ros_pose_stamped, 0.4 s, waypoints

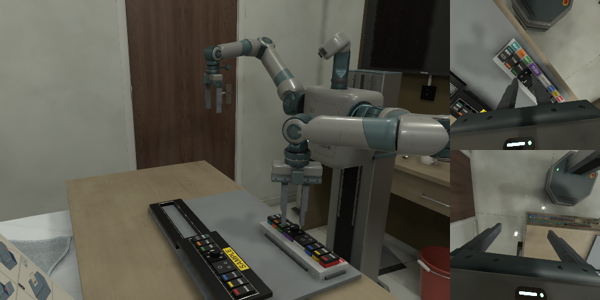R 383 -501 256, 0 0 -100, 0 100 0, 128. L 493 364 88, 0 0 -100, -86 50 0, 38. Base. Camera 1018 1086 545, -39 -88 -28, -92 40 1
right_pose: {position: {x: 0.3825, y: -0.5007, z: 0.2560}, orientation: {x: 0.000, y: -1.000, z: -0.001, w: 0.001}}
right_gripper: {position: 0.1280}
left_pose: {position: {x: 0.4929, y: 0.3636, z: 0.0877}, orientation: {x: 0.499, y: -0.867, z: 0.002, w: 0.001}}
left_gripper: {position: 0.0378}
base: {forward: 0.0000, left: 0.0000, turn_left: 0.000}

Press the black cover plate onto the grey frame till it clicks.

right_pose: {position: {x: 0.3831, y: -0.5016, z: 0.2551}, orientation: {x: 0.000, y: -1.000, z: -0.001, w: 0.000}}
left_pose: {position: {x: 0.5673, y: 0.2940, z: 0.0964}, orientation: {x: 0.569, y: -0.822, z: 0.001, w: 0.002}}
left_gripper: {position: 0.0718}
base: {forward: 0.0000, left: -0.0007, turn_left: 0.000}
